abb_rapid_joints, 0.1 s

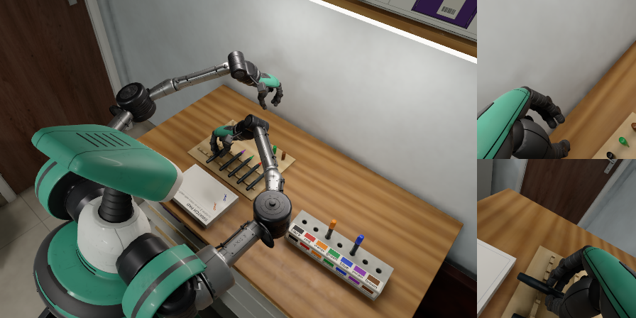R joints 112 8 -93 63 129 -62 -42, 554 138 50, -20 9 -98, -1 100 9, 8, tips 15 33 124, 24 57 125, 7 57 125, -10 40 63, -21 39 57. L joints 120 23 -78 63 73 -71 28, 743 78 199, 9 -4 -100, -97 24 -9, 24, tips 15 -27 125, 23 -66 125, 6 -66 125, -10 -40 65, -22 -39 59. Torso joints 104. Base. Camera -3 -497 970, 48 46 -75, 71 -71 2
T_ROB_R: MoveAbsJ [111.7,8.3,-92.9,63.2,129.5,-62.2,-41.7], vmax, fine, tool0;
T_ROB_R: g_MoveTo 8.3;
T_ROB_R: Set_thumb [14.8,33.5,123.8];
T_ROB_R: Set_index [23.8,56.6,124.9];
T_ROB_R: Set_middle [6.6,56.9,124.8];
T_ROB_R: Set_ring [-9.9,40.3,63.0];
T_ROB_R: Set_little [-20.9,39.3,56.7];
T_ROB_L: MoveAbsJ [119.7,22.8,-78.1,63.0,73.1,-70.5,27.8], vmax, fine, tool0;
T_ROB_L: g_MoveTo 23.7;
T_ROB_L: Set_thumb [15.2,-27.4,124.5];
T_ROB_L: Set_index [23.4,-65.9,125.4];
T_ROB_L: Set_middle [6.1,-66.4,124.8];
T_ROB_L: Set_ring [-10.1,-40.2,65.3];
T_ROB_L: Set_little [-21.8,-39.1,59.1];
Set_torso [104.2];
Set_base [0.0,0.0,0.0];

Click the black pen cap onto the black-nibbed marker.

T_ROB_R: MoveAbsJ [113.2,18.2,-94.5,82.6,130.1,-52.9,-29.9], vmax, fine, tool0;
T_ROB_R: g_MoveTo 0.0;
T_ROB_R: Set_thumb [16.0,47.6,119.3];
T_ROB_R: Set_index [22.6,50.3,123.0];
T_ROB_R: Set_middle [6.0,50.0,121.4];
T_ROB_R: Set_ring [-9.9,40.3,60.6];
T_ROB_R: Set_little [-20.0,39.1,54.4];
T_ROB_L: MoveAbsJ [115.8,20.8,-80.8,61.5,70.5,-67.8,30.8], vmax, fine, tool0;
T_ROB_L: g_MoveTo 24.9;
T_ROB_L: Set_thumb [14.9,-27.0,124.8];
T_ROB_L: Set_index [23.4,-66.2,125.7];
T_ROB_L: Set_middle [6.1,-66.8,124.6];
T_ROB_L: Set_ring [-10.1,-40.3,65.6];
T_ROB_L: Set_little [-21.5,-39.1,59.2];
Set_base [-0.1,-0.1,0.0];
